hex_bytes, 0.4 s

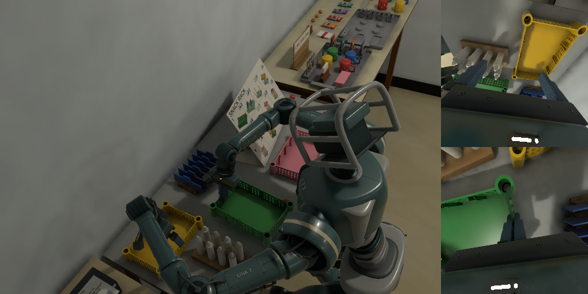R -117 1217 962, -15 97 -20, -80 0 60, 3. L -290 1094 730, 16 97 21, -81 1 58, 110. Base. Camera 1291, -7 70 71, 99 10 0

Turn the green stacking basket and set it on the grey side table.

7F48058337F780B814FFF800800800800800800000800800800
